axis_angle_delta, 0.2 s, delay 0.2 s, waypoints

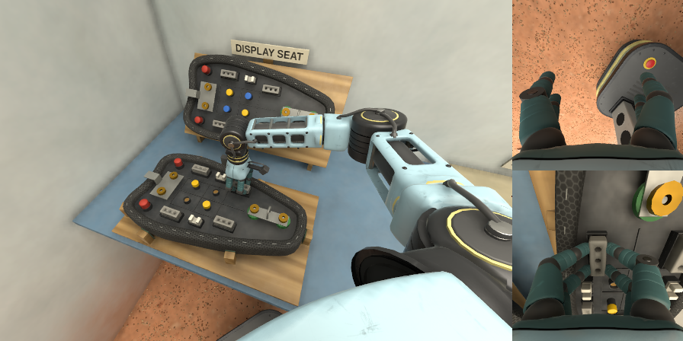R 495 -185 895, 0 0 -100, -67 75 0, 16, tips 19 -15 129, 19 16 130, -19 16 130, -19 -16 130. L 64 318 485, 0 0 -100, 48 -88 0, 112, tips 19 66 131, 19 -66 131, -19 -66 131, -19 66 131. Base. Head -29 50. Camera 120 -37 1450, 56 -31 -77, -48 -88 0

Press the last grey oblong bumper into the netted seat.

right position: 0.0 -0.1 -0.6; gripper: 0.0; thumb: -0.1 3.3 -2.0; index: 0.0 -4.8 -4.4; middle: 0.0 -4.8 -4.5; ring: 0.0 4.8 -4.4
left position: 0.0 0.0 0.0; rotation: 0.01 -0.06 -1.00 0.8
base: 0.0 0.0 0.0
head: 0.2 0.0
